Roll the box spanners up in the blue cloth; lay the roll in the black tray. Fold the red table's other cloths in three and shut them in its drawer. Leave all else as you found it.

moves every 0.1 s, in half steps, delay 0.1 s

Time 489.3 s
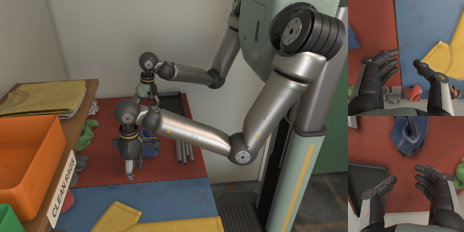C533 R467648493486599499408487462039t500471645i523528647m500528647r477528647e548627529 L465654406495600500499500400032t500525644i523476646m500476646r477476646e551624398

R506502542504474501500t500507498i500496499m500496499r500496499
R504502545504472501500t500501500i500499500m500499500r500499500
R506504542504472501500t500505499i500497500m500497500r500497500
R504504539504474501500t500499501i500500501m500500501r500500501
R506502536504478501500t500502500i500499500m500499500r500499500
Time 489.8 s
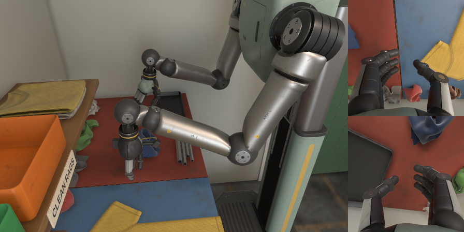C533 R468649505486599499421488440032t500475644i523525646m500525647r477525646e554628530 L464654406495600500499500400032t500525644i523476646m500476646r477476646e551624398

R504502530504482501500t500499501
R503502522502488499500
R502500512502494499500
hold
R503498501
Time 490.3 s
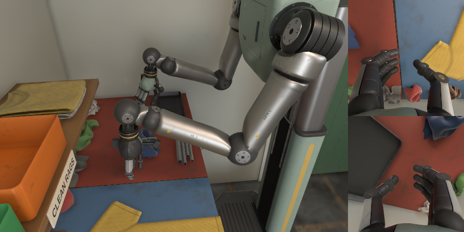C533 R468650511486599500429490430032t500474645i523524646m500524647r477524646e557629530 L464654406495600500499500400032t500525644i523476646m500476646r477476646e551624398

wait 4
R501498497
hold
hold
hold
R502502493500498500500
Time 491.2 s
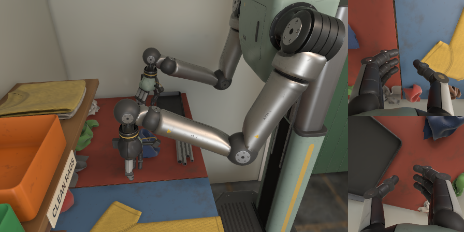C533 R468650511486599500429490430032t500474645i523524646m500524647r477524646e556629530 L464654406495600500499500400032t500525644i523476646m500476646r477476646e551624398

R503504484499496498500
R503506476499494498500
R504508473501494497500
R503510470501492496500
R502510468501492496500
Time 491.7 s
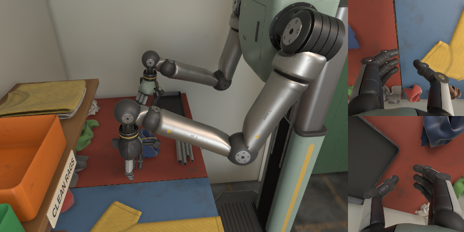C533 R469652506488599500432492427032t500474645i523524646m500524647r477524646e556629529 L464654406495600500499500400032t500525644i523476646m500476646r477476646e551624398

R503512465501492497500
R503512465501492497500
R503512465501492496500
R504510467501492496500
R503510470501492496500
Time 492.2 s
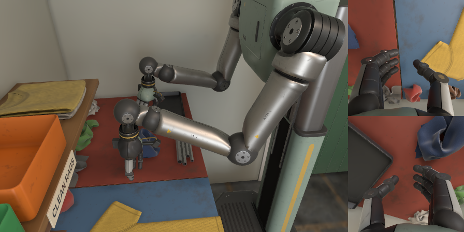C533 R469656495493600500438495422032t500474645i523524646m500524647r477524646e553628525 L464654406495600500499500400032t500525644i523476646m500476646r477476646e551624398

R503510472499492496500
R503506476499494498500
R503504482
R503502491500498500500
hold
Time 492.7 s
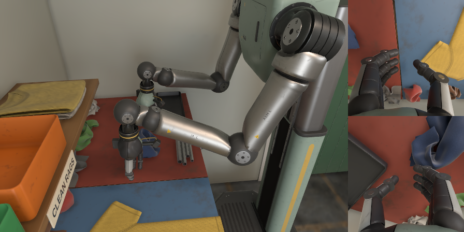C533 R469658490494600500442497419032t500474645i523524646m500524647r477524646e552628522 L464654406495600500499500400032t500525644i523476646m500476646r477476646e551624398

hold
hold
hold
R502500499500504500500
R501502497500510500500t500499500i500501500m500501500r500501500
R501502497499516498500
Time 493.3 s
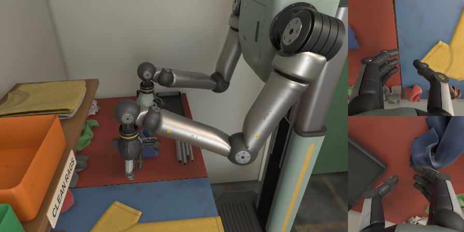C533 R470658489495600500440497420032t500474645i523524646m500524647r477524646e552628522 L464654406495600500499500400032t500525644i523476646m500476646r477476646e551624398

R501502497499522498500t500498500m500502500
R501502496499524498500i500501500r500501500
R500504494499526498500i500501500r500501500
R502504493499526498500t500499500i500502500m500501500r500502500
R503504495500526500500t500499500m500501500
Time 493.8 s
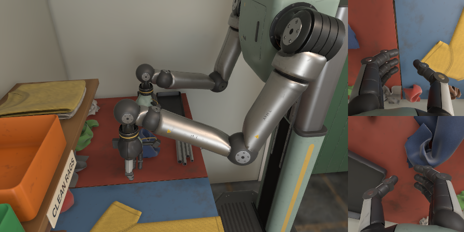C533 R469659488497600500424498435036t500473645i523526647m500526647r477526646e550627522 L464654406495600500499500400032t500525644i523476646m500476646r477476646e551624398

R503504495500526500500t500498500m500501500
R502502493499526498500i500501500m500501500r500501500
R502502493497526499500t500498500i500502500m500502500r500502500
R500504494497526499500i500501500r500501500
R501504496499526498500t500498500i500502500m500502500r500502500
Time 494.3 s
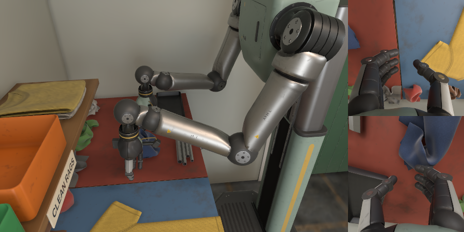C533 R469661487498600500411498455039t500471645i523528647m500528647r477528647e549627523 L464654406495600500499500400032t500525644i523476646m500476646r477476646e551624398

R503504495499528498500
R503504495499528498500t500498500i500502500m500502500r500502500
R500504494499526498500m500501500
R501504496500526500500t500498500i500502500m500502500
R503504495500526500500r500501500
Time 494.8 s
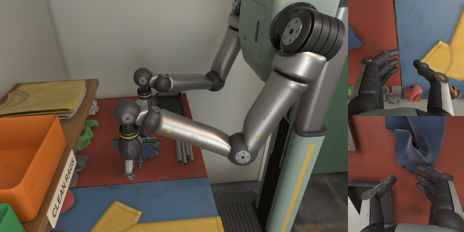C533 R469662485500600500402500479043t500469645i523530647m500530647r477530647e547626523 L464654406495600500499500400032t500525644i523476646m500476646r477476646e551624398

R503506497500526500500r500501500
R501506497500526500500t500499500i500501500m500501500r500502500
R501506497500526500500t500499500i500501500m500501500
R501506497500526500500
R501506497500526500500t500498500i500501500m500501500r500501500
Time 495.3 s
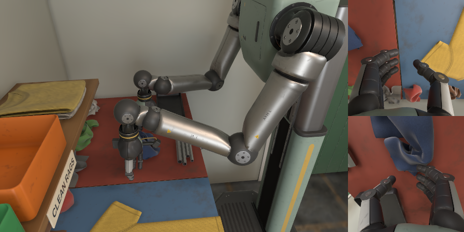C533 R469664484500600500400500504046t500467645i523531647m500531647r477531647e546626523 L464654406495600500499500400032t500525644i523476646m500476646r477476646e551624398

R501506497498526501500i500501500m500501500r500501500
R501510497498524501500i500502500m500502500
R503512497500522500500r500501500
R503514497500514500500i500501500m500501500
R501516497
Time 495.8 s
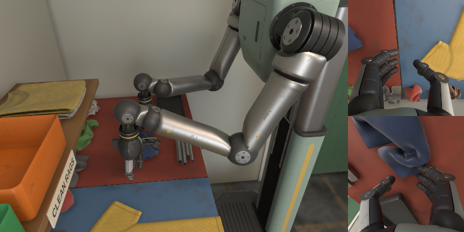C533 R469668483501600500404501527049t500466645i523533647m500533647r477532647e546626522 L464654406495600500499500400032t500525644i523476646m500476646r477476646e551624398

R501516497
R502514499
hold
R503502501
hold
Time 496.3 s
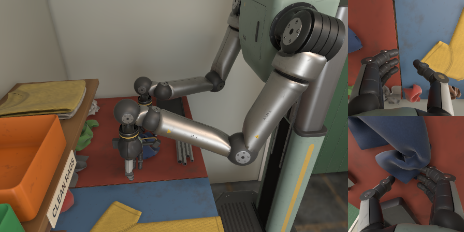C533 R469671483500600500404500527049t500466645i523533646m500533647r477533647e547626521 L464654406495600500499500400032t500525644i523476646m500476646r477476646e551624398

hold
R502500499
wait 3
R503500501
hold
R503502501t500502500i500498500m500498500r500498500
Rt500504499
R502500499t500501500i500499500m500499500r500499500
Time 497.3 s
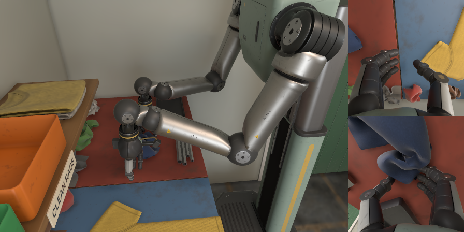C533 R469671483500600500404500527049t500466645i523533646m500533647r477532647e547626521 L464654406495600500499500400032t500525644i523476646m500476646r477476646e551624398

Rt500503500i500499500m500499500r500499500
Rt500507499i500496500m500496500r500496500
Rt500502500i500498500m500497500r500498500
Rt500502500i500499500m500499500r500499500
R503500501t500499500i500497500m500499500r500499500
Rt500502500m500497500r500497500
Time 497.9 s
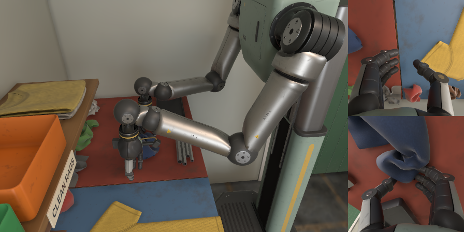C533 R469671483500600500404500527040t500471645i523531646m500529647r477529647e547626521 L464654406495600500499500400032t500525644i523476646m500476646r477476646e551624398

Ri500495500m500496500r500496500
R503502501t500501500i500499500m500499500r500499500
Rt500508498i500496499m500496499r500496499
R502500499t500514496i500493499m500493498r500493498
R502500499502500499500t500515496
Rt500513496i500492499m500493499r500493499
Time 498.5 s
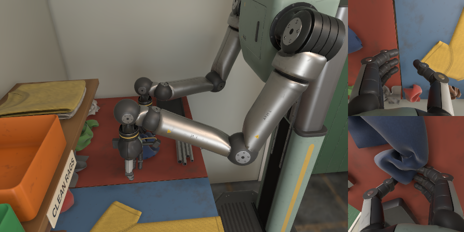C533 R469671483500600500404500527029t500477643i523526646m500524646r477524646e547626521 L465654406495600500499500400032t500525644i523476646m500476646r477476646e551624398

R503500501t500508498i500494499m500494499r500495499
Rt500502500i500496500m500497500r500497500
Rt500498502i500499501m500499501r500499501
R501500502t500496503
Rt500496503m500501501r500501501
R502502499t500496502
hold
